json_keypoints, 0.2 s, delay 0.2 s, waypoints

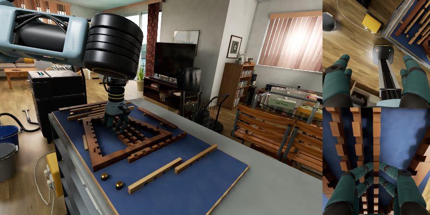R 350 -366 38, -1 2 -100, -85 53 2, 6, tips 19 -10 130, 19 11 131, -19 11 131, -19 -11 130. L 385 143 308, 0 0 -100, 0 -100 0, 112, tips 19 66 131, 19 -66 131, -19 -66 131, -19 66 131. Base. Camera -172 -666 372, 91 21 -35, 25 -97 8
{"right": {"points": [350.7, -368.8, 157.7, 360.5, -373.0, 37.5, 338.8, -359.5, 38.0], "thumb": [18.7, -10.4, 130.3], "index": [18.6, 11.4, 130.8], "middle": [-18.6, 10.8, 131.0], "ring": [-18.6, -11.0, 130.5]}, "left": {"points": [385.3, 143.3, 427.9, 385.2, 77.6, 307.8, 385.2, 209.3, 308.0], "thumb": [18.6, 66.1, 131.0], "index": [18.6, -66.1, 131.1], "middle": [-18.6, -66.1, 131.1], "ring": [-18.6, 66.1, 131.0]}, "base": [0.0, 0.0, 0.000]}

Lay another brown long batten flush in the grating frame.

{"right": {"points": [351.0, -368.0, 154.5, 362.5, -374.5, 34.2, 336.4, -358.6, 34.8], "thumb": [18.7, -13.9, 130.6], "index": [18.6, 14.7, 130.9], "middle": [-18.6, 14.2, 131.2], "ring": [-18.6, -14.5, 130.6]}, "left": {"points": [385.5, 142.9, 428.3, 385.4, 77.2, 308.2, 385.4, 208.9, 308.3]}, "base": [0.3, -0.2, 0.000]}
